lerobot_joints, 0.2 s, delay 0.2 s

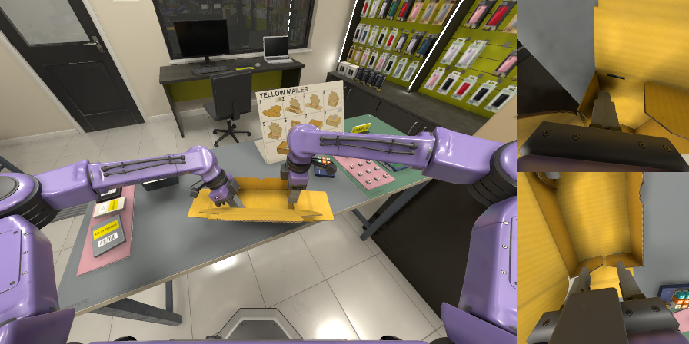R joints 121 34 63 103 -40 -91 0, 477 -111 76, 0 0 -100, 100 -4 0, 50. L joints 105 43 68 105 -32 -71 -28, 440 59 32, -22 -48 -85, 97 -14 -18, 0. Torso joints 676. Base. Head 0 46. Camera 127 1 533, 70 0 -72, 0 -100 0
{"right_j1.pos": 120.5, "right_j2.pos": 33.9, "right_j3.pos": 63.1, "right_j4.pos": 103.4, "right_j5.pos": -39.6, "right_j6.pos": -91.4, "right_j7.pos": 0.1, "right_grip.pos": 53, "left_j1.pos": 105.3, "left_j2.pos": 43.0, "left_j3.pos": 68.2, "left_j4.pos": 105.1, "left_j5.pos": -31.8, "left_j6.pos": -71.5, "left_j7.pos": -27.8, "left_grip.pos": 0, "t1.pos": 675.6, "forward.pos": 0.0, "left.pos": 0.0, "turn_left.pos": 0.0, "pan.pos": -0.1, "tilt.pos": 45.9}

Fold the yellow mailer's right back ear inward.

{"right_j1.pos": 119.3, "right_j2.pos": 33.6, "right_j3.pos": 62.7, "right_j4.pos": 102.7, "right_j5.pos": -40.3, "right_j6.pos": -90.8, "right_j7.pos": -0.6, "right_grip.pos": 54, "left_j1.pos": 106.3, "left_j2.pos": 42.8, "left_j3.pos": 68.8, "left_j4.pos": 104.6, "left_j5.pos": -30.1, "left_j6.pos": -73.0, "left_j7.pos": -27.1, "left_grip.pos": 0, "t1.pos": 674.2, "forward.pos": 0.0, "left.pos": 0.0, "turn_left.pos": 0.0, "pan.pos": -0.1, "tilt.pos": 45.9}
